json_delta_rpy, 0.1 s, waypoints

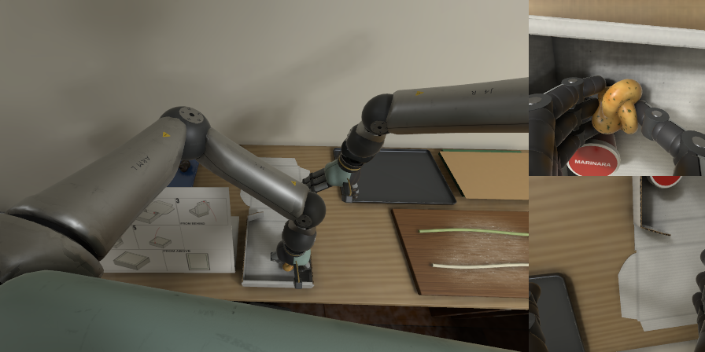R 506 -132 161, -1 10 -99, -12 99 10, 126, tips 0 -82 141, 23 81 143, 0 81 143, -23 81 143. L 325 -39 28, 1 0 -100, -13 99 0, 27, tips 0 22 144, 23 -19 146, 0 -22 146, -23 -19 146. Base. Head 9 54. Camera 129 10 749, 57 9 -82, 15 -99 0

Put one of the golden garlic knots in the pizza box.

{"right": {"position": {"x": -1.2, "y": -0.1, "z": 0.0}, "thumb": {"thumb_x": 0.0, "thumb_y": -0.1, "thumb_z": -0.3}, "index": {"index_x": 0.0, "index_y": -0.5, "index_z": -0.2}, "middle": {"middle_x": 0.0, "middle_y": -0.5, "middle_z": -0.2}, "ring": {"ring_x": 0.0, "ring_y": -0.5, "ring_z": -0.2}}, "left": {"position": {"x": -0.4, "y": -0.2, "z": -4.4}, "rotation": {"roll": 0.2, "pitch": -0.1, "yaw": -0.3}, "grip": 0.18, "thumb": {"thumb_x": 0.0, "thumb_y": -1.0, "thumb_z": -0.2}, "index": {"index_x": 0.0, "index_y": -0.3, "index_z": 0.1}, "middle": {"middle_x": 0.0, "middle_y": 1.4, "middle_z": 0.1}, "ring": {"ring_x": 0.0, "ring_y": -1.3, "ring_z": 0.0}}, "base": {"forward": -0.1, "left": 0.0, "turn_left": 0.0}, "head": {"pan": -0.1, "tilt": -0.2}}
